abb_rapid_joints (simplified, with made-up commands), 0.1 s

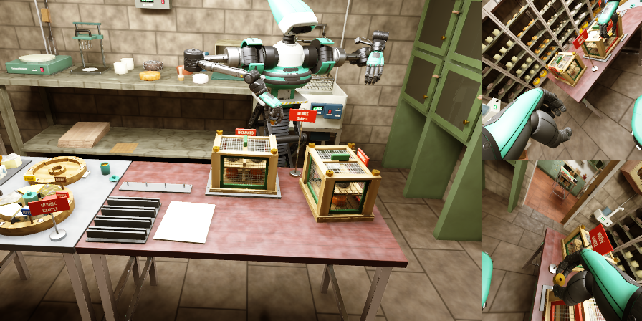R joints 118 87 -121 134 91 -48 -7, 366 -200 228, 1 1 -100, 62 78 2, 19, tips 15 30 124, 23 65 125, 6 65 125, -10 42 56, -22 41 51. L joints 118 104 -85 132 110 -79 -5, 323 306 384, 0 0 -100, -79 61 0, 32, tips 15 -24 124, 21 -70 125, 4 -70 125, -13 -71 122, -28 -73 109. Torso joints 323. Base. Camera 1677 -761 766, -84 27 -47, 28 96 3
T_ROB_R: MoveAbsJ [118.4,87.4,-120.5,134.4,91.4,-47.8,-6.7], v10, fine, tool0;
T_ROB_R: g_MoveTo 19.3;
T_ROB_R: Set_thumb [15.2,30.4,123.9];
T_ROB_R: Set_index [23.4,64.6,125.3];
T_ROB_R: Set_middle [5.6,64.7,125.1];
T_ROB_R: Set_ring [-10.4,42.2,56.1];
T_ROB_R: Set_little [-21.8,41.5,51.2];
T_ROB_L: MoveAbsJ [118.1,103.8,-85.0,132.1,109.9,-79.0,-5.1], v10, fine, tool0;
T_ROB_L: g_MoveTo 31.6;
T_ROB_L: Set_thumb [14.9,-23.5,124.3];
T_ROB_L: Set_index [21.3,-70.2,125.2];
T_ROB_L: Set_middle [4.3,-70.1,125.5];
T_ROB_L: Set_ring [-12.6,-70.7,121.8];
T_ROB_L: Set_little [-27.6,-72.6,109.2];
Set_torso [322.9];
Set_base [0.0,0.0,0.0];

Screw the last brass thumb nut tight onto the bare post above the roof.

T_ROB_R: MoveAbsJ [118.6,88.2,-118.6,129.6,91.7,-49.9,-4.8], v300, fine, tool0;
T_ROB_R: g_MoveTo 4.5;
T_ROB_R: Set_thumb [16.4,42.6,120.5];
T_ROB_R: Set_index [22.5,57.7,123.5];
T_ROB_R: Set_middle [5.5,59.5,123.4];
T_ROB_R: Set_ring [-10.2,42.1,56.2];
T_ROB_R: Set_little [-21.1,40.6,51.8];
T_ROB_L: MoveAbsJ [118.1,103.7,-85.0,132.0,109.8,-79.0,-5.1], v10, fine, tool0;
T_ROB_L: Set_thumb [14.8,-23.7,124.3];
T_ROB_L: Set_index [21.3,-71.0,125.0];
T_ROB_L: Set_middle [4.3,-70.2,125.5];
T_ROB_L: Set_ring [-12.6,-70.5,121.7];
T_ROB_L: Set_little [-27.8,-72.0,109.2];
